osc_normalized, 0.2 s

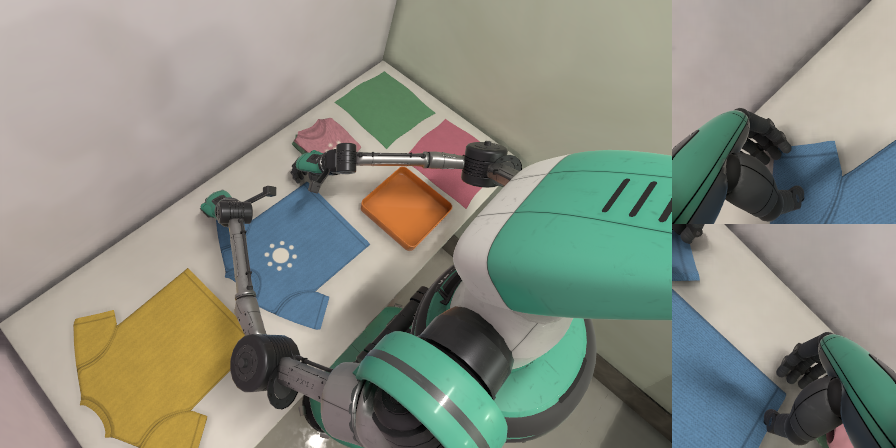R 575 -117 28, 0 -1 -100, 99 13 0, 39, tips 15 20 124, 21 74 126, 4 74 126, -12 75 122, -27 76 109. L 638 114 27, 0 0 -100, -99 15 0, 40, tips 15 -20 124, 21 -74 125, 4 -74 125, -12 -75 122, -27 -76 109. Base. Camera 140 344 992, 26 -39 -88, -71 -69 10

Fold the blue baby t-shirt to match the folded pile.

[-0.004, 0.003, -0.015, 0.000, 0.000, 0.000, 0.18, 0.000, 0.000, 0.000, 0.000, 0.000, 0.000, 0.000, 0.000, 0.000, 0.000, 0.000, 0.000, 0.000, 0.000, 0.000, 0.001, 0.001, -0.012, 0.000, 0.000, 0.000, 0.17, 0.000, 0.000, 0.000, 0.000, 0.000, 0.000, 0.000, 0.000, 0.000, 0.000, 0.000, 0.000, 0.000, 0.000, 0.000, 0.000, 0.000, 0.000]
